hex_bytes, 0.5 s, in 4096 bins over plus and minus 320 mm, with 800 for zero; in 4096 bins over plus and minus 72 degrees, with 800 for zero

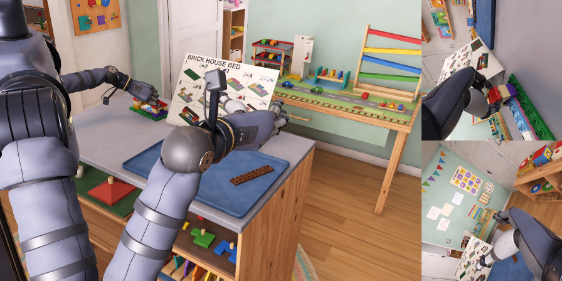R 77 247 622, 0 -3 100, 98 19 1, 96, tips 15 -12 123, 21 106 124, 4 106 125, -13 107 122, -28 104 102. L -224 580 1401, 52 65 56, -73 0 68, 15, tips 15 -26 124, 15 -66 125, 7 -45 62, -10 -43 56, -22 -42 51. Base. Camera 1421, 1 47 88, 100 -2 0

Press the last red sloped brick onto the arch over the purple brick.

8008008008008008000008008008008008008008008008008008008008008008008048037FD800800800FE6800800800800800800800800800800800800800800800800800800
